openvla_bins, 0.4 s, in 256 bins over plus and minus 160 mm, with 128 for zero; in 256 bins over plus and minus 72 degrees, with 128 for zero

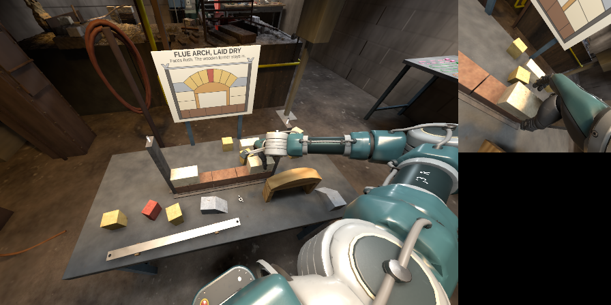R 145 27 692, 17 63 76, -21 -73 65, 83, tips 15 -2 125, 24 96 126, 6 96 126, -10 41 61, -21 40 55. Base. Camera 683, 0 -66 -75

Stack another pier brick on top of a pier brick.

118 54 116 128 117 114 215 128 129 128 128 127 128 128 128 128 128 128 130 128 127 130 128 128 128
